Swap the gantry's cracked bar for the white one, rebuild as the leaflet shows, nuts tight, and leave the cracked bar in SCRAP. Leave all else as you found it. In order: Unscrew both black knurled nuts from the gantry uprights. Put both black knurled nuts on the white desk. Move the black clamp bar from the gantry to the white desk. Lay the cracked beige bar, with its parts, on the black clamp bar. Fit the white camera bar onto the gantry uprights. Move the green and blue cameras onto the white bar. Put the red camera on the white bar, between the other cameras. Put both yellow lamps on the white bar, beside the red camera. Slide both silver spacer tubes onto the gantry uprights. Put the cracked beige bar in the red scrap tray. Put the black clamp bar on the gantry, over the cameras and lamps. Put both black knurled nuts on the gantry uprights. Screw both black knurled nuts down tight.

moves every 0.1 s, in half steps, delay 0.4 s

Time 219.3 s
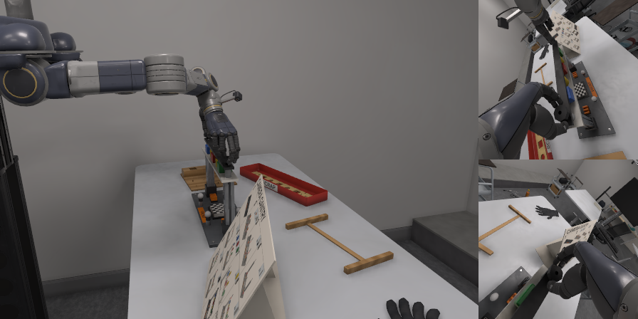C517 R492578520501600500556499417038t516519625i524572626m507572626r490543556l478542551e458513468 L470579605500600501445499583038t515480625i524427625m507426625r490457556l478458551e382531632

R499500498501426502500r500500502 L499498498498424501500e510480501
R499498498501426502500 L498498497500424500500r500500502
R498498497500426500500r500500502l501500502e480498434 L498498497500424500500l501500501
R498500497500424500500r500499501e479492442 L499498498500422500500r500500501
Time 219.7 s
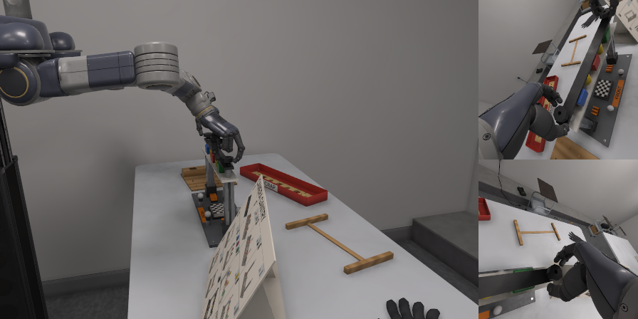C517 R492578520501600500595499469045t515516624i524576626m507576625r490541563l478540556e458508452 L470579605500600501405500532044t515483625i524424625m507423625r490460563l478460556e371526636

R499500498501420502500r500499501e479484454 L500498500500418500500l500500501
R499498498501424502500l500499501 L500498500502422499500
R499498498500432500500 L500498500502430499500l500501501
R500498500502436499500 L499500498500436500500e559504473
